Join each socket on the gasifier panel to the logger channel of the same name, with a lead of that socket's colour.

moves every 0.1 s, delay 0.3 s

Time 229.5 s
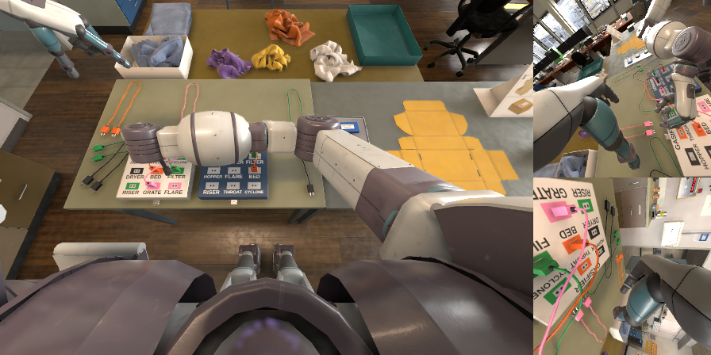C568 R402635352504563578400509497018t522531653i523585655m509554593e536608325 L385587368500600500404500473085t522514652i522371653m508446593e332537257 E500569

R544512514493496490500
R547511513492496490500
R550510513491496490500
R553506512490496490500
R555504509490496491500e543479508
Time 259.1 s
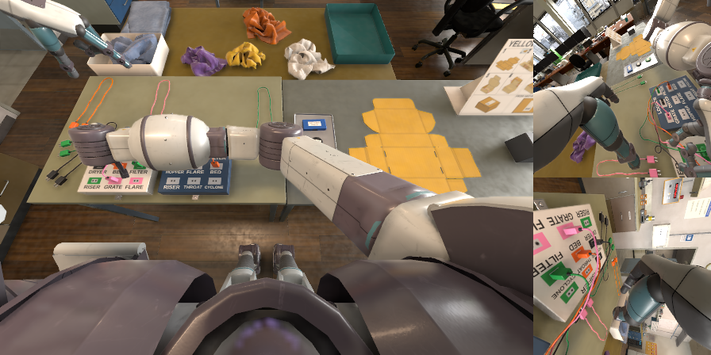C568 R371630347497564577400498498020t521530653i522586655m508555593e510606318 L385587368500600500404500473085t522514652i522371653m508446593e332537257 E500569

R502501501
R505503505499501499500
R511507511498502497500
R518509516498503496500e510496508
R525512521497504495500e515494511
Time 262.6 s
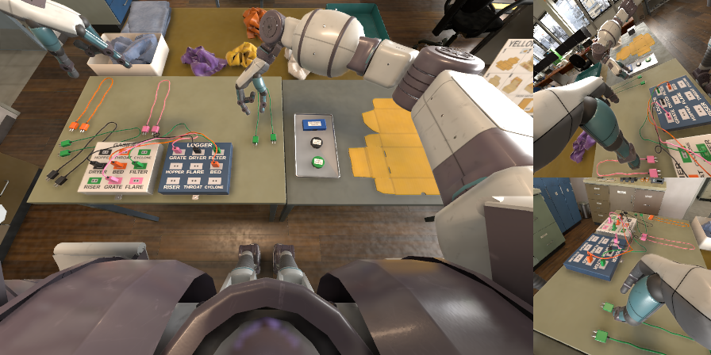C568 R489638379516589457401517498020t521530653i522586655m508555593e594573339 L385587368500600500404500473085t522514652i522371653m508446593e332537257 E500569

R499495500497502505500e503500498
R499496500498502503500e502500499
R500499500498501502500e501500500
R500500500499500501500e500501500
R500500500
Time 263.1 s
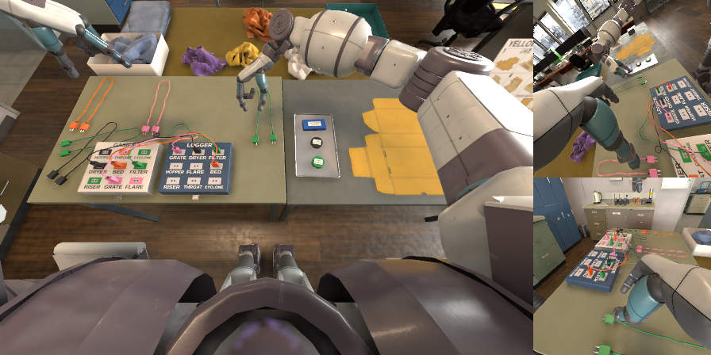C568 R487633379500585448400502503020t521530653i522586655m508555593e597573338 L385587368500600500404500473085t522514652i522371653m508446593e332537257 E500569

hold
hold
hold
hold
R500510500
R500522500
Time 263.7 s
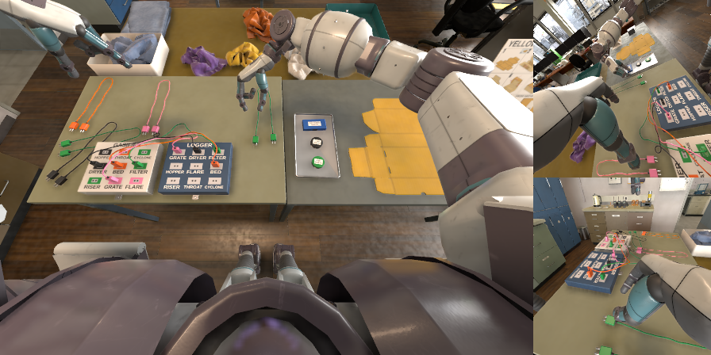C568 R487633379499585447400501503020t521530653i522586655m508555593e598573338 L385588368500600500404500473085t522514652i522371653m508446593e332537257 E500569

R500538500
R499547501e489520497
R500549500e488519497
R500542500
R500529500
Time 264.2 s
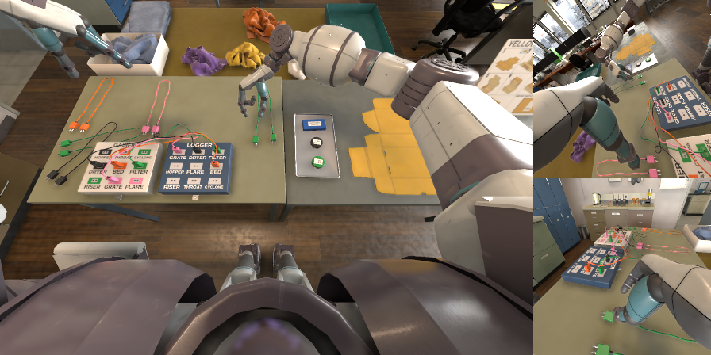C568 R487642379499585447400501503020t521530653i522586655m508555593e595578337 L385588368500600500404500473085t522514652i522371653m508446593e332537257 E500569

R500517500
R500508500
R500503500
hold
hold
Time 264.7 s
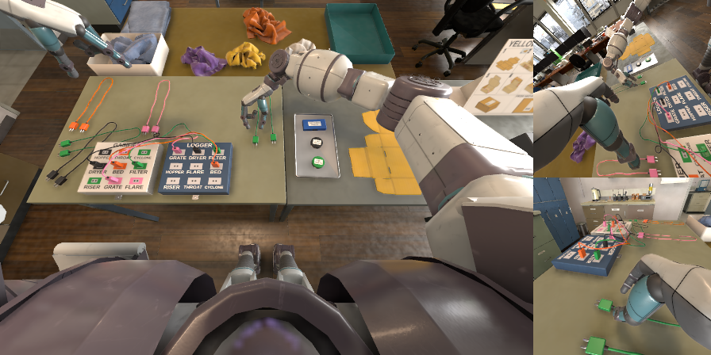C568 R487662379499585447400501503020t521530653i522586655m508555593e590586335 L385587368500600500404500473085t522514652i522371653m508446593e332537257 E500569

R500500500
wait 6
R501503494498500500500
R501507488495501500500
R501513484493501500500
R501515484493500500500
R501514489494500500500
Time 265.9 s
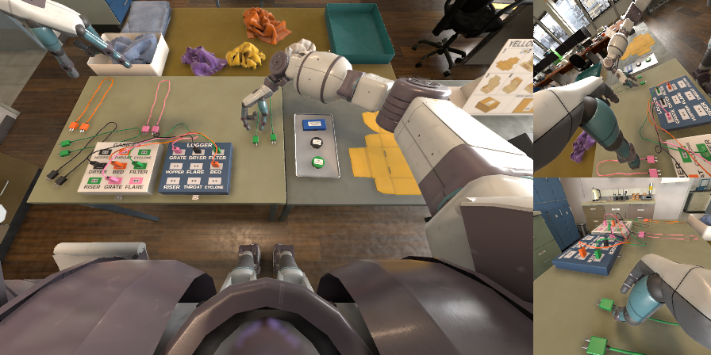C568 R487663378500584446400502503020t521530653i522586655m508555593e590587334 L385587368500600500404500473085t522514652i522371653m508446593e332537257 E500569

R500510494496500500500e495505499
R499506498497500500500e496501501
Re498500501
hold
hold
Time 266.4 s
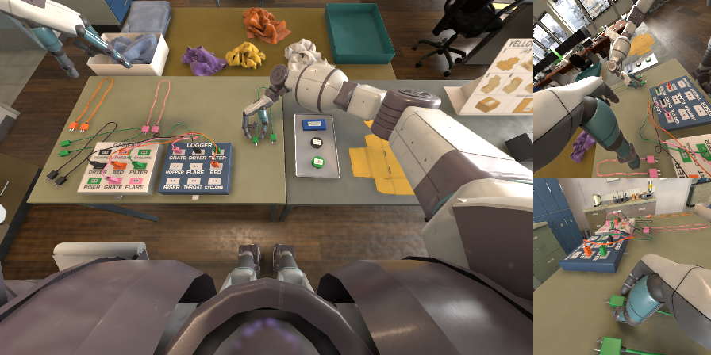C568 R488669370499577437400502504019t521530653i523585654m508555593e589592332 L385587368500600500404500473085t522514652i522371653m508446593e332537257 E500569

Ri500501501
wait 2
R501502499i499502500
Rt500502500i500498500
Rt500505500i500495500
R500503499
Rt499505500i500494500
Rt499505500i500494500
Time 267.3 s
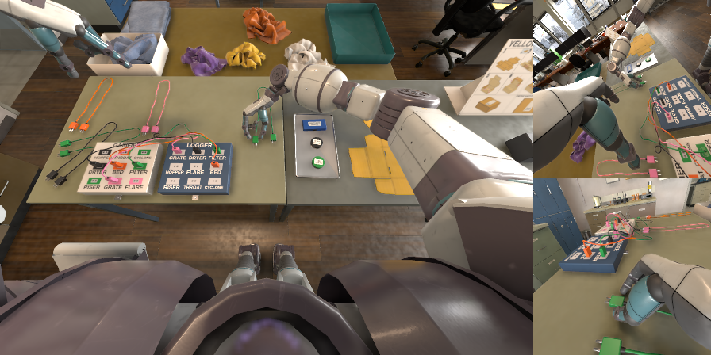C568 R488669371499577436400502504019t522531653i523585655m508555593e588592332 L385587368500600500404500473085t522514652i522371653m508446593e332537257 E500569

Rt499505500i500494500
Rt499502499i500496499
Rt500507498i501491497m500500498
Rt500513496i502486495m500499496
Rt501516495i503485495
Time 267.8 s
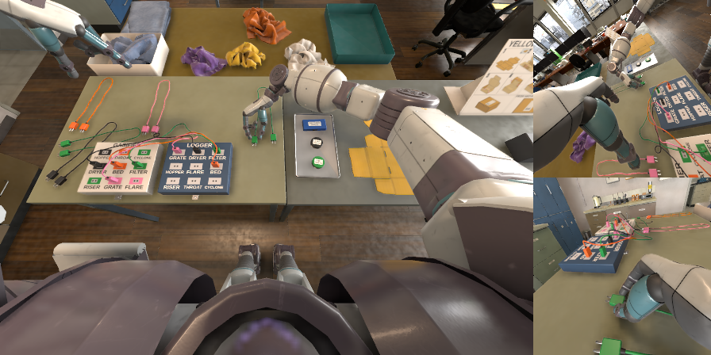C568 R487669371499577436400502504010t522536654i523579656m508555593e588592332 L385587368500600500404500473085t522514652i522371653m508446593e332537257 E500569

Rm500500496
Rt500515496m500500496
Rm500500496
Rm500500496
hold
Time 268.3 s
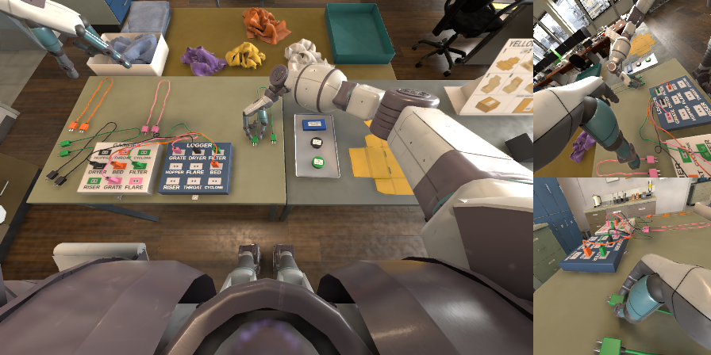C568 R488669370499577436400502504008t523537653i524577655m508554589e588592332 L385587368500600500404500473085t522514652i522371653m508446593e332537257 E500569

Rm500500496
R500500500
R500492500505500500500m500500496
R501481499511500500500t500514496i501487496m500501497
R502466499515500501500t502511497i501489497
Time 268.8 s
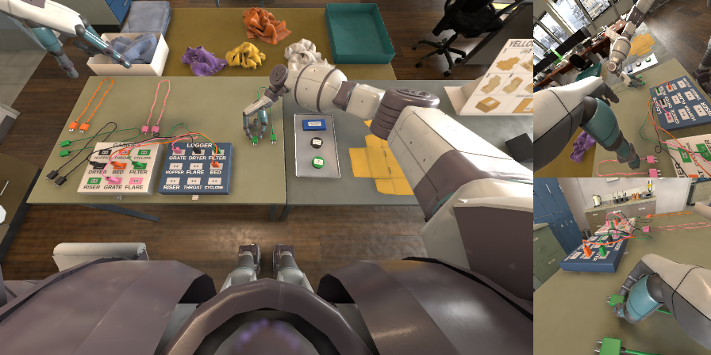C568 R488669370499577436400502504008t523537653i525577655m509554582e588592332 L385587368500600500404500473085t522514652i522371653m508446593e332537257 E500569

R501455498517500501500t502508498i500493498m500501499e536469500
R500448497518500500500t502507499i500494499e534463501
R499446496518500500500t502509498i501492498e531463500
R492451488518500500500t502510498i501490498e526467499
R485458477518499500500t502509498e520471500
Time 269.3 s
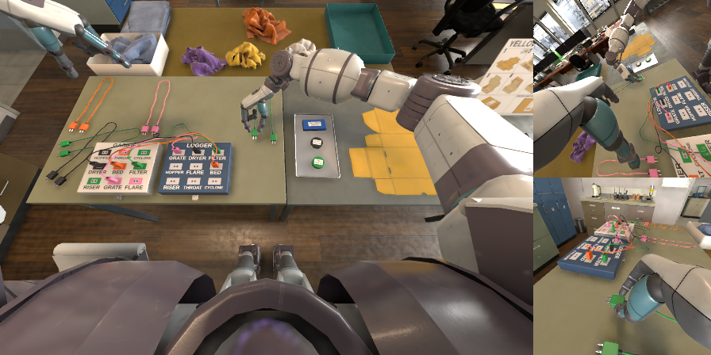C568 R488653371499590457400501504009t521537653i524577655m509556578e600583332 L385587368500600500404500473085t522514652i522371653m508446593e332537257 E500569

R478470465518499500500t502510498e513477501
R474484458518500501500t502512497i502488496e505484502
R471493454518500501500t502513497i502487496e497494503
R471495453518499501500t502515496i502486495
R471496452518499500500i502485496
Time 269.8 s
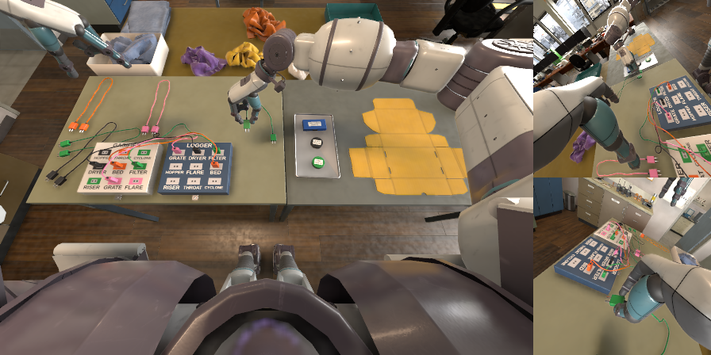C568 R480632360500600490400500504009t522537653i523577655m509556578e613565333 L385587368500600500404500473085t522514652i522371653m508446593e332537257 E500569

R471497453519500500500
R470497453519500501500
R471498453519499501500
R471501454519499501500
R472506455519500501500e447536503
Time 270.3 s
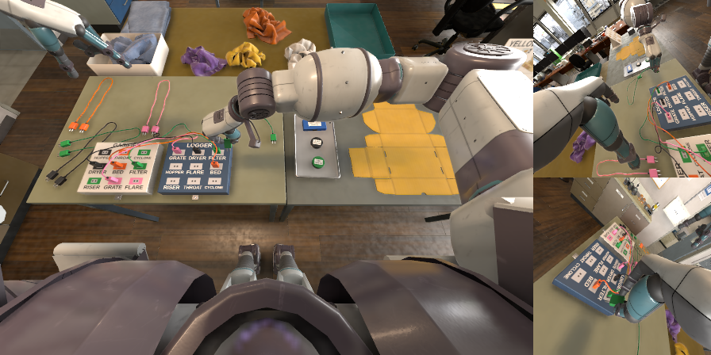C568 R465629336499597525400499503009t522537653i523577655m509556578e606569335 L385587368500600500404500473085t522514652i522371653m508446593e332537257 E500569

R479520463519500500500e454538497
R487535474519500500500e467541488
R494541483519500500500e480539483
R499539489519499500500e487533482
R501530492517499500500e491524486
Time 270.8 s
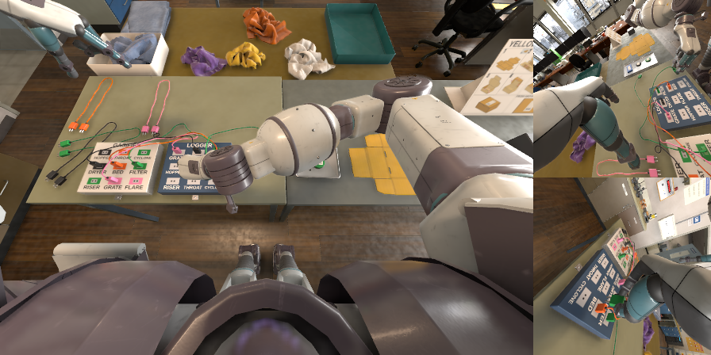C568 R452634314498583556400496502009t522537653i523577655m509556578e583588336 L385587368500600500404500473085t522514652i522371653m508446593e333537257 E500569

R501520494513500500500e493517490
R500511497508500500500
Rt502514496i502487495
R500502500t502513497i502488496
Rt502508498i501493498
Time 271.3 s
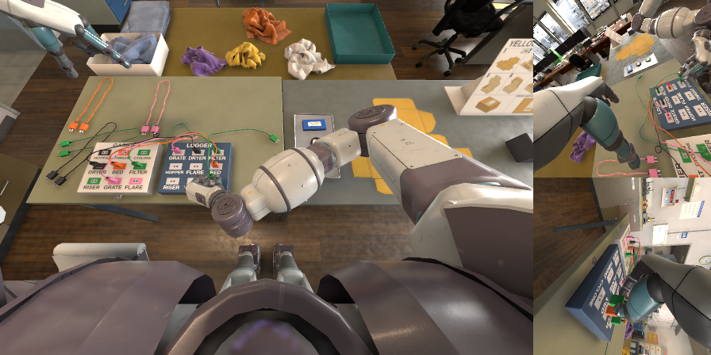C568 R450649310497563578400495500009t522537653i523577655m509556578e575604328 L385587368500600500404500473085t522514652i522371653m508446593e332537257 E500569

R500501500501500500500t502507498i501494498
hold
hold
hold
hold
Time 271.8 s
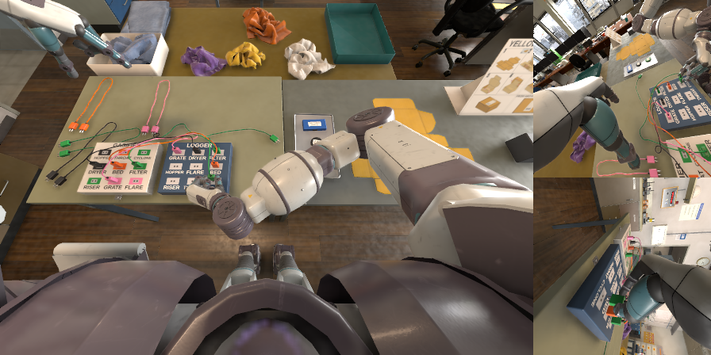C568 R450650310497562579400495500009t522537653i523578655m509556578e575605327 L385587368500600500404500473085t522514652i522371653m508446593e332537257 E500569

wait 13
Rt500507499
hold
hold
hold
hold
hold
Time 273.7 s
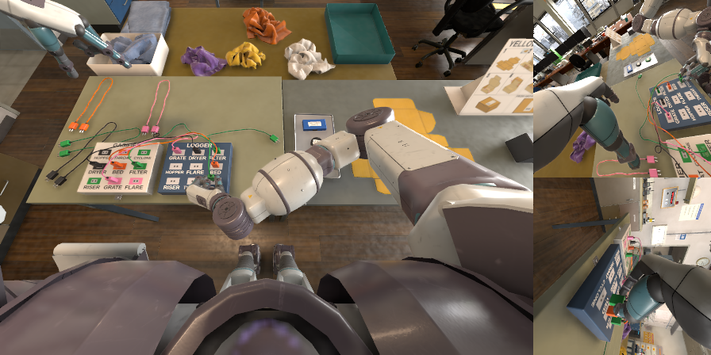C568 R450650310497561579400495500010t522537653i524578655m509556578e575605327 L385587368500600500404500473085t522514652i522371653m508446593e332537257 E500569

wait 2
R500500500500500499500
R500502500500501497500t501508498i501492498
R498505500501501495500
R498506500501501495500
R498505500500501497500
R499504500
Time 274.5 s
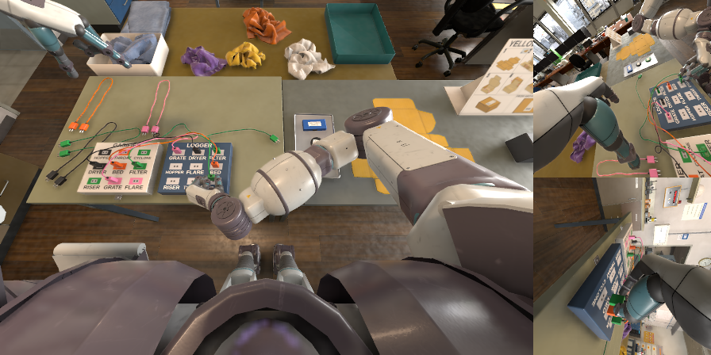C568 R450650310500561579400498501009t522537653i523578655m509556578e574605328 L385587368500600500404500473085t522514652i522371653m508446593e332537257 E500569

R501504500
R501504500
hold
Rt500509498i501491498
Rt501510497i502489497
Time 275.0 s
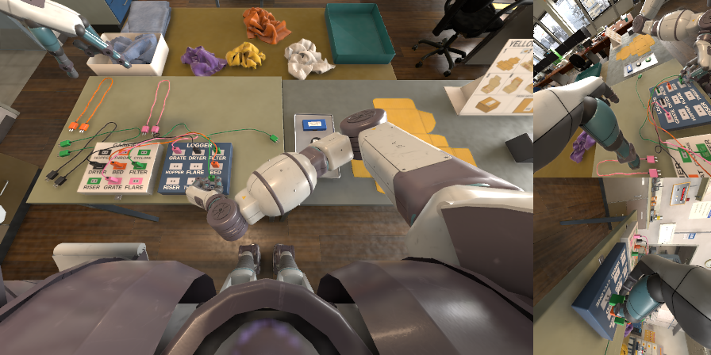C568 R450653310503561579400502502009t522537653i523578655m509556578e571606327 L385587368500600500404500473085t522514652i522371653m508446593e332537257 E500569

Rt501512497i502487497
Rt501510497i502489497
Rt501511497i502487496
Rt501513497i502485496
Rt501512497i502487497
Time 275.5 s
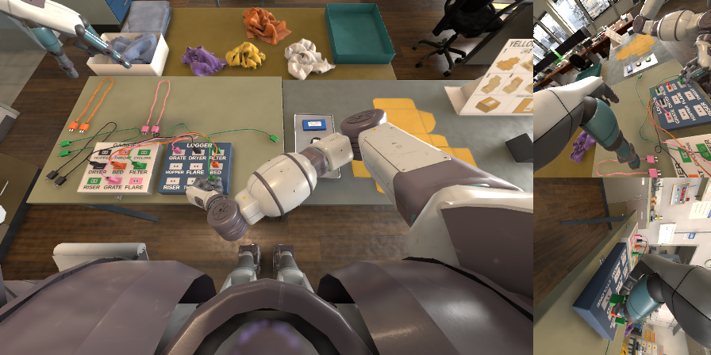C568 R450653310503561579400502502009t522538653i523578655m509556578e571607327 L385587368500600500404500473085t522514652i522371653m508446593e332537257 E500569

R500501500t501510497i502489497
R500502500t501512497i502487496
R501503500500501500500t501513496i502485495
R501503501500501501500t502515496i503484495
R501505501t502517495i503482494e501500500
